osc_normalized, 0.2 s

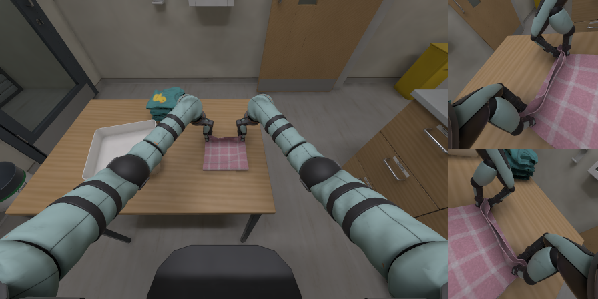R 603 -74 840, -32 3 -95, 90 33 -30, 0, tips 13 28 104, 18 38 104, 3 36 105. L 604 70 838, -32 -2 -95, -89 34 30, 0, tips 14 -26 104, 18 -38 104, 4 -35 104. Base. Head 0 48. Camera 117 0 1401, 60 0 -80, 0 -100 0

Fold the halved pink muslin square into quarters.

[0.000, 0.000, 0.000, 0.000, 0.000, 0.000, 1.00, -0.019, -0.099, 0.069, 0.016, 0.105, 0.065, -0.010, 0.083, 0.034, 0.000, 0.000, 0.000, 0.000, 0.000, 0.000, 1.00, -0.011, 0.095, 0.065, 0.017, -0.112, 0.069, -0.009, -0.091, 0.034, 0.000, 0.000, 0.000, 0.000, 0.000]
